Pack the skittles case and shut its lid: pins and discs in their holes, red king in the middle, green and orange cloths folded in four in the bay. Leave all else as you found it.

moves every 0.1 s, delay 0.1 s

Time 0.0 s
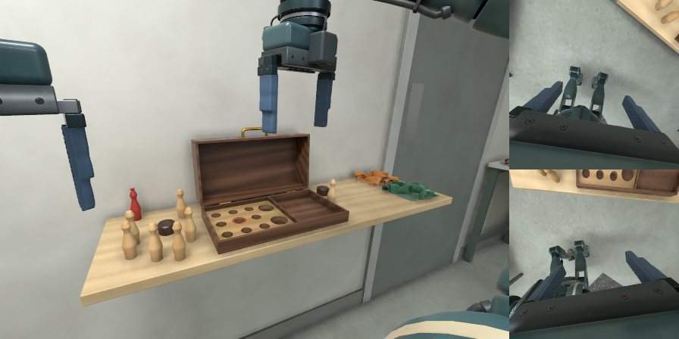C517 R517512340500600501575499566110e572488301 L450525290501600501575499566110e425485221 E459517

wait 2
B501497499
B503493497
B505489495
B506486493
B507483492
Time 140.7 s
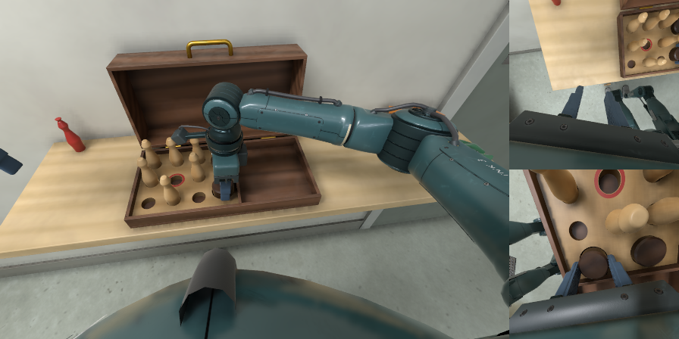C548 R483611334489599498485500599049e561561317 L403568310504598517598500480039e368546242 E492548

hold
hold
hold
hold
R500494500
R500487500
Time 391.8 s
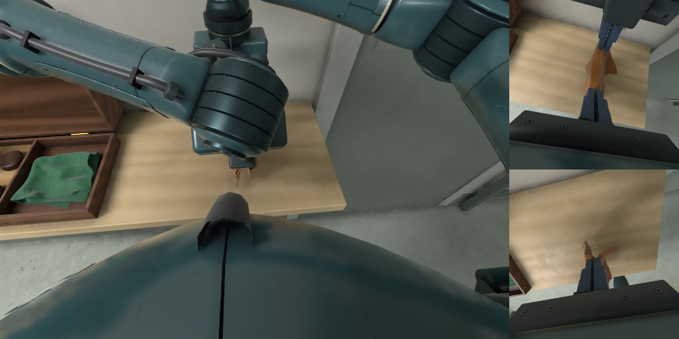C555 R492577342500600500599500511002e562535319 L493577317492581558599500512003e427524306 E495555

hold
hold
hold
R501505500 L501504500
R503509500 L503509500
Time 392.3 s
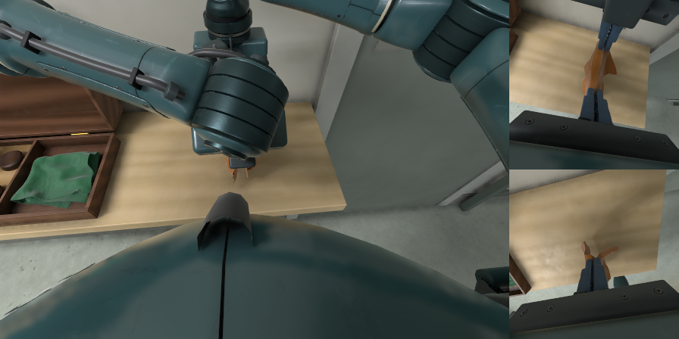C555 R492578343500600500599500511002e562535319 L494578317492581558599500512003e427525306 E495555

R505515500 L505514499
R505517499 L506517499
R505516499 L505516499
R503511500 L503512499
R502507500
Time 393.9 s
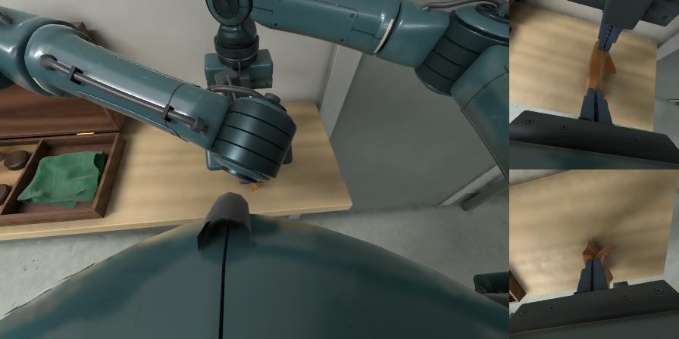C555 R494586342500600500599500511002e564540319 L496585317492581558599501512003e429529307 E495555

B500525500
B500528500
B500531500
B500534500
B500536500
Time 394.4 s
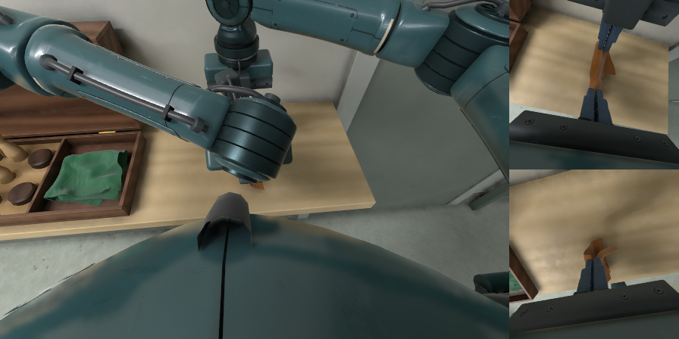C555 R494586342500600500599500511002e563540319 L496585317492581558599501512003e428529307 E495555

B500537500
B499538501
B499539501
B500539500
B500540500
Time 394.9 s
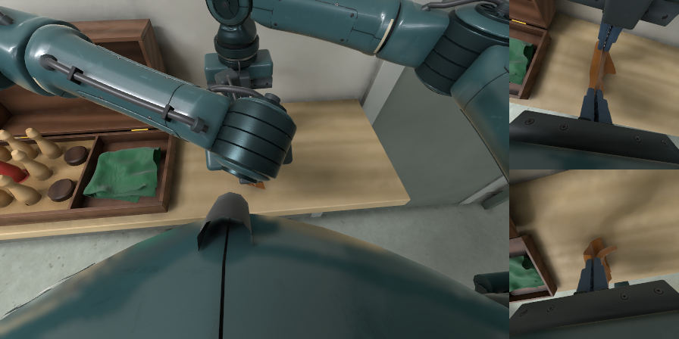C555 R495586342500600500599500511002e563540319 L496585317492581558599500512003e428529307 E495555

B500540500
B500539500
B500537500
B500536500
B500535500
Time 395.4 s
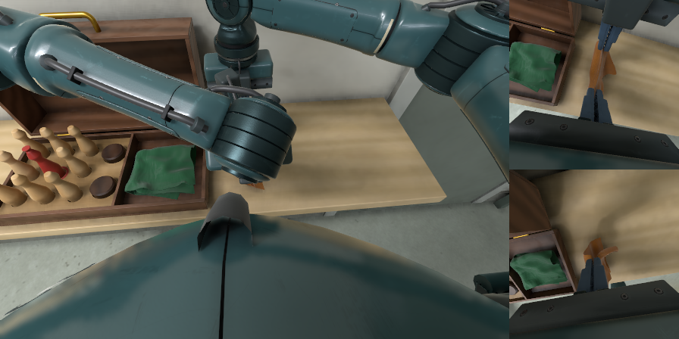C555 R495586342500600500599500511002e563539319 L496586317492581558599500512003e428529307 E495555

B500533500
B500530500
B500527500
B500524500
B500521500
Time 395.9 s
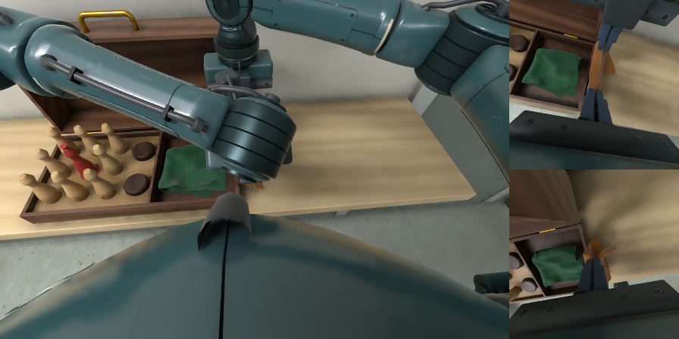C555 R495586342500600500599500511002e564540319 L496585317492581558599500512003e429529307 E495555

B500517500
B500514500
B500510500
B500506500
hold
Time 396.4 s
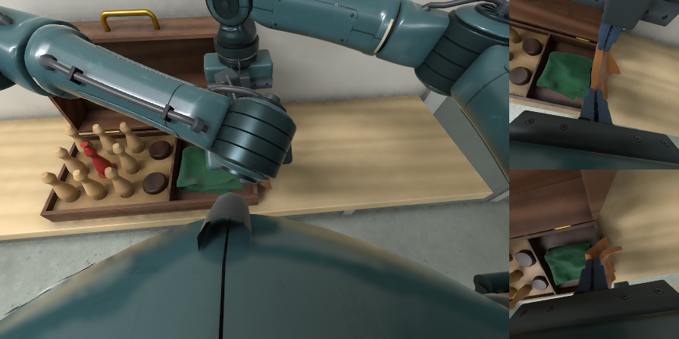C555 R495586342500600500599500511002e565540319 L496585317492581558599500512003e430529307 E495555

hold
hold
hold
hold
R496501500 L496501500
R492503500 L492503500
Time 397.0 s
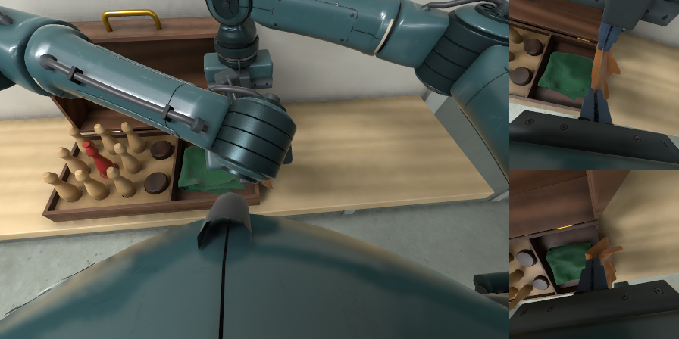C555 R494586342500600500599500511002e564540319 L496585317492581558599500512003e430529307 E495555

R486505500 L486505500
R482507500 L482507500
R480507499 L481507500
R480507499 L481507499
R481508500 L481508500
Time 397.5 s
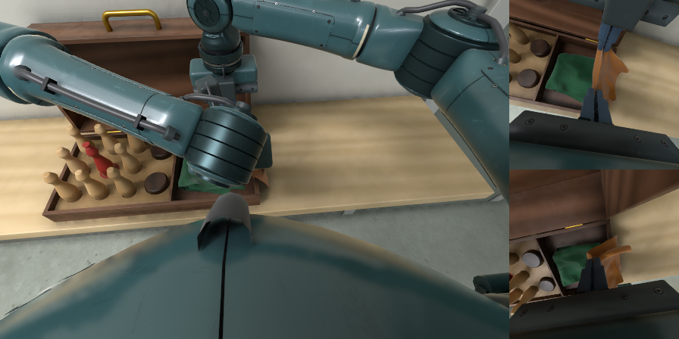C555 R486589342500600500599500511002e556541319 L488589317492581558599500512003e421531305 E495555

R482509500 L482508500
R483509500 L483509500
R485508500 L485509500
R487509500 L486509500e488502494
R487510500 L487509500e489502494
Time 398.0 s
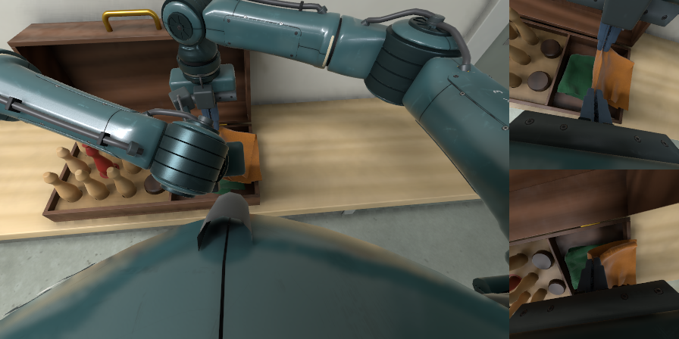C555 R477594342500600500599500511002e547543318 L479593317492581558599500512003e412533302 E495555

R487510500e487502498 L488510500e488503495
R488510500 L488511500
R488509500 L488510500
R489512499 L489511499
R490510500 L490509499
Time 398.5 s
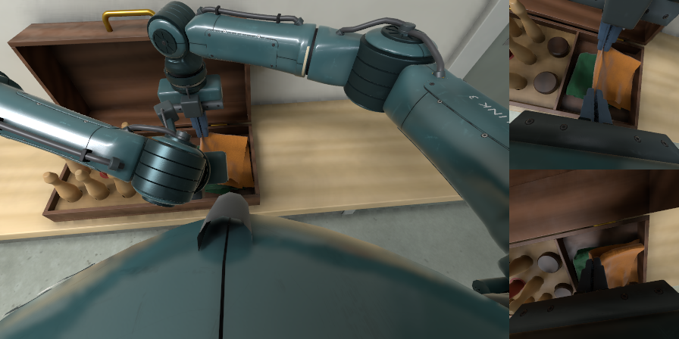C555 R471599342500600500599500511002e541545317 L473598317492581558599501512003e405536299 E495555

R491508499 L491508499
R492507499 L491508499
R492508499 L492508500
R492508499 L492508500
R492508500 L492508499
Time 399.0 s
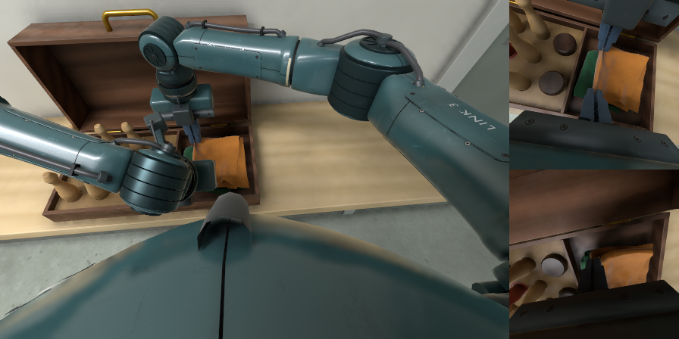C555 R466604342500600500599500511002e536547315 L468603316492581558599501512003e401538296 E495555

R493506500 L494507499
R495505500 L496505500
L498502500
hold
hold
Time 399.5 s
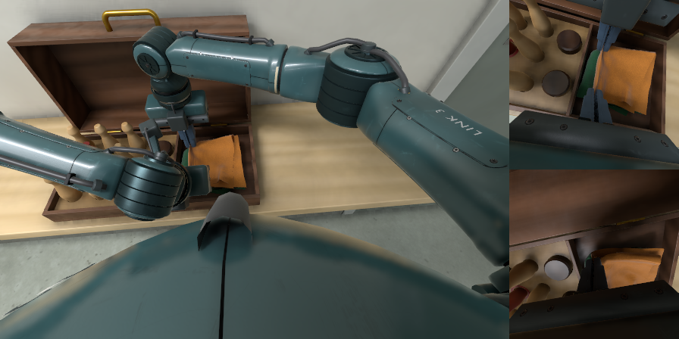C555 R464606341500600500599500511002e533548314 L465605316492581558599501512003e399539295 E495555

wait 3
R501500500 L501500500
L502500500
R502500500 L504500500
R503500500 L505500501
R503500500 L505500501
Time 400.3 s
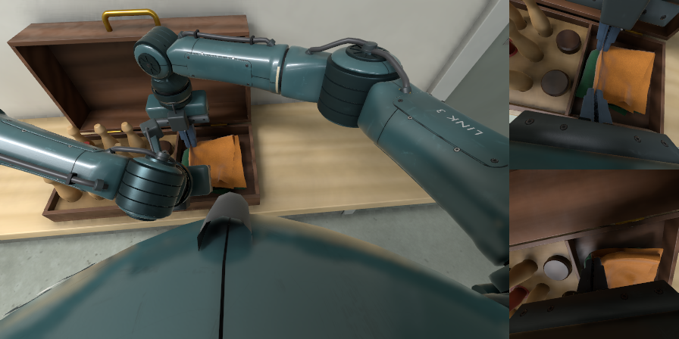C555 R464606341500600500599500511002e534548315 L467605316492581558599501512003e401539296 E495555

R503500500 L505500500e505498504
R503500500 L505500500e505498504
R503500500 L505500500e506498504
R502500500 L504500500
R502499501 L503499501
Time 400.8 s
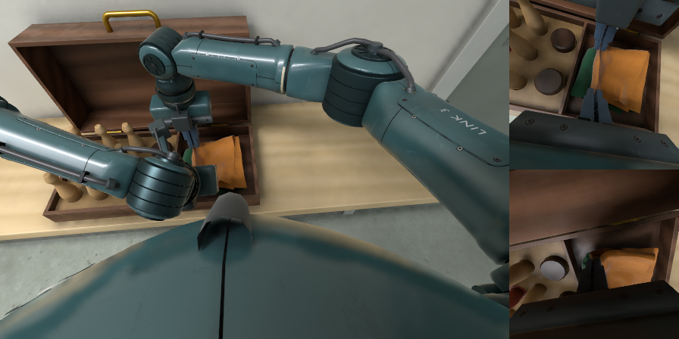C555 R466606341500600500599500511002e536549315 L469606316492581558599501512003e403539298 E495555

hold
R500500500 L501500500
hold
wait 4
R499500500
hold
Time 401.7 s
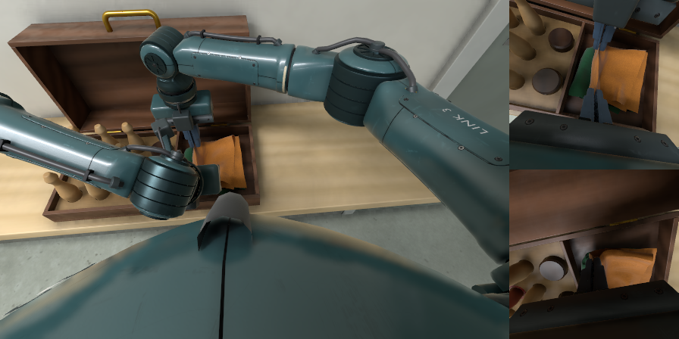C555 R466606342500600500599500511002e536549315 L470605317492581558599501512003e404539298 E495555

hold
hold
R499500500 L498500500
R498501500 L497501500
R497501499 L495501499
R496501499 L493501499
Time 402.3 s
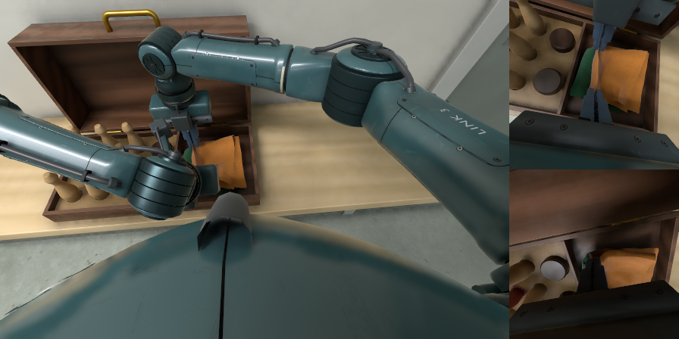C555 R465606341500600500599500511002e535549315 L469606316492581558599501512003e403539297 E495555

R495501500 L492501499
R495502500 L493501499
R496501500 L494501500
R497501500501500500520 L495501500500500500519
R497500500 L496500500
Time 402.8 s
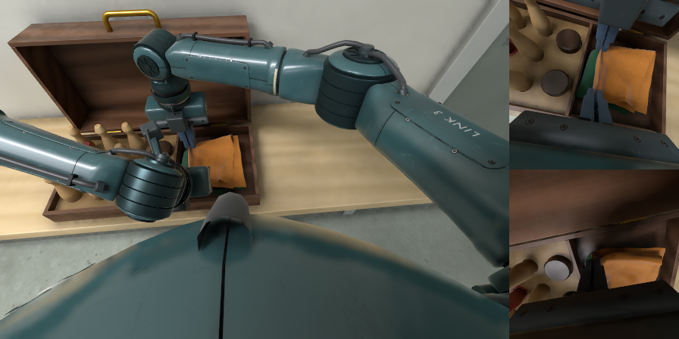C555 R463607341500600500599500511006e533549314 L465606316492581558599501512006e399539295 E495555

R497500499500500500500 L497500500
L498500500
hold
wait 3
R500498500 L500497500
R499494500 L499494500
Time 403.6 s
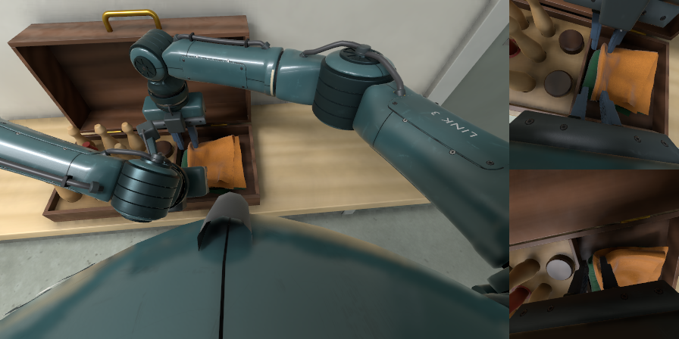C555 R462607341500600500599500511022e532549314 L464606316492581558599501512022e398539294 E495555

R498490500 L499491500
R498488500 L499489500
R500488500 L499487500
R501488500 L499487499
R505487500 L499487499e497490498
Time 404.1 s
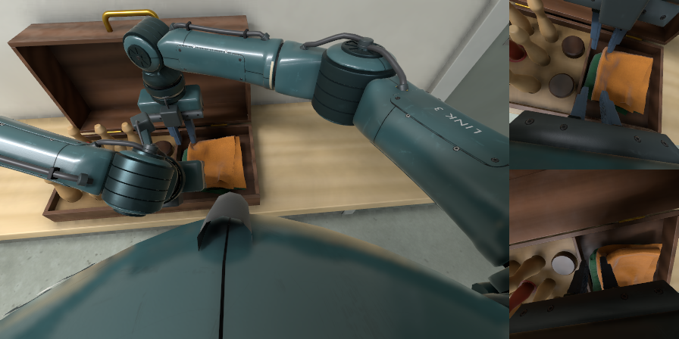C555 R462601341500600500599500511022e532546314 L464601316492581558599501512022e397536293 E495555

R509487500 L499487499e498490498
R514487500e516491506 L500487499e499490499
R516487499 L501488499e501491500
R518487499 L501488499
R518489500 L501488499
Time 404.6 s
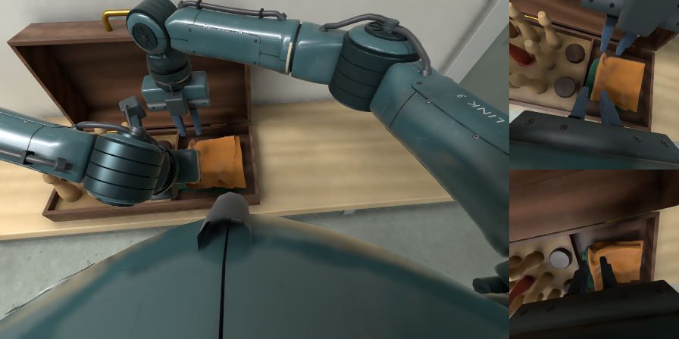C555 R468595341500600500599500511022e540542317 L464594315492581558599501512022e396531292 E495555

R518488500 L501487499
R517488499 L501488499
R514490499 L501490499
R510493500 L501493500
R506496500
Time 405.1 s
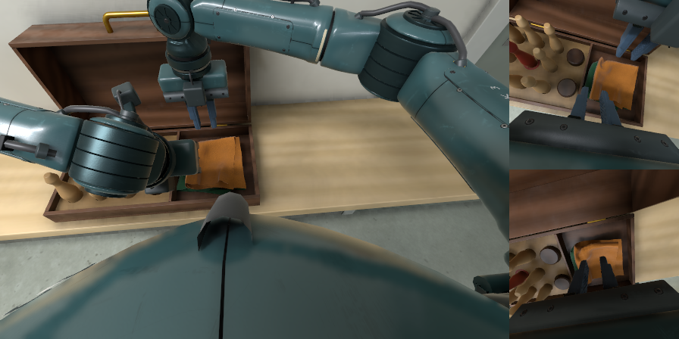C555 R476589341500600500599500511022e548541318 L464588315492581558599501512022e396528292 E495555

R502499500 L500499500
hold
hold
R503504501500500500514 L501505500500500500496
R507509501 L502511501
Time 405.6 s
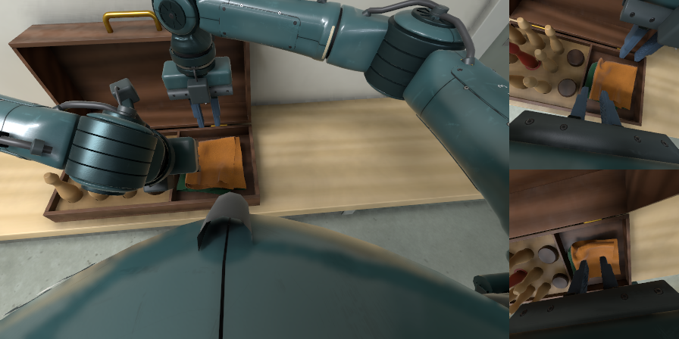C555 R478589341500600500599500511023e549541319 L465588315492581558599501512020e396528292 E495555

R511514502 L502518501
R513518503 L502523501
R513520503 L502525501e506513505
R512520503 L503524502
R509517502 L502519502
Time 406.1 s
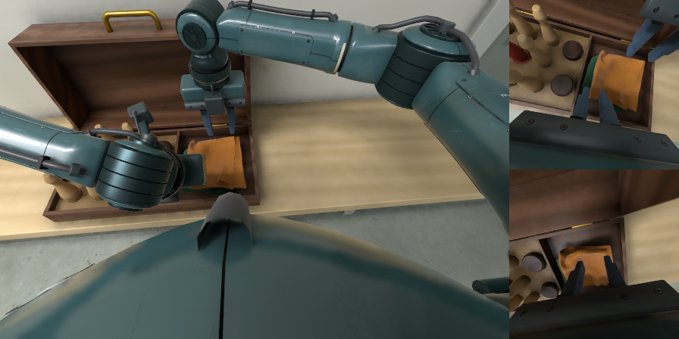C555 R484598342500600500599500511036e555545319 L466599316492581558599501512018e399534295 E495555

R505513501 L501513501
R503512500 L500510500
R502512500 L500509500
R501512500 L500509500
R500513500 L500509500
